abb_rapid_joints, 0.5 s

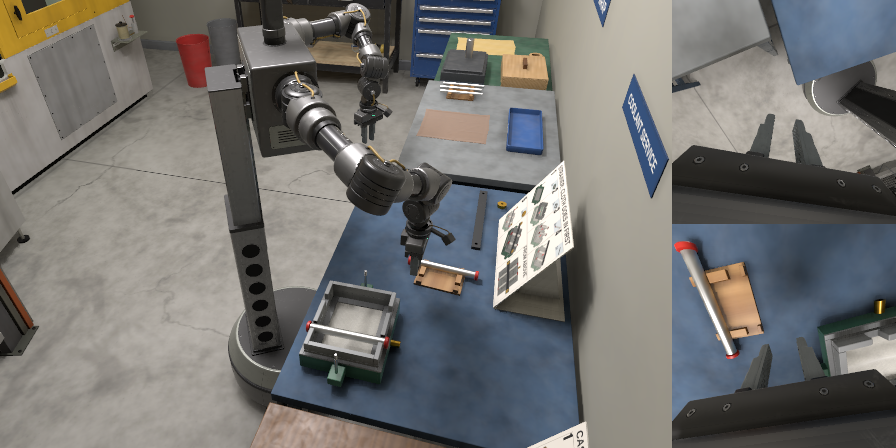R joints 85 82 -114 119 -65 -14 -22, 318 -504 971, 0 -1 -100, -56 -83 1, 35. L joints 90 30 -117 122 -67 -14 116, 402 215 981, 0 1 -100, -89 -45 0, 26. Torso joints 891. Base. Camera -134 -1474 1954, 18 77 -62, 97 -25 -3
T_ROB_R: MoveAbsJ [85.4,81.8,-113.7,119.2,-65.4,-14.5,-21.7], vmax, fine, tool0;
T_ROB_R: g_MoveTo 35.4;
T_ROB_L: MoveAbsJ [90.2,30.3,-117.5,122.5,-66.6,-14.1,116.1], vmax, fine, tool0;
T_ROB_L: g_MoveTo 26.4;
Set_torso [891.0];
Set_base [0.0,0.0,0.0];

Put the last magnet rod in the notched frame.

T_ROB_R: MoveAbsJ [83.3,60.7,-113.9,104.7,-61.8,-10.8,-12.8], vmax, fine, tool0;
T_ROB_L: MoveAbsJ [90.2,30.3,-117.5,122.6,-66.6,-14.1,116.2], vmax, fine, tool0;
Set_base [-0.2,0.0,0.0];
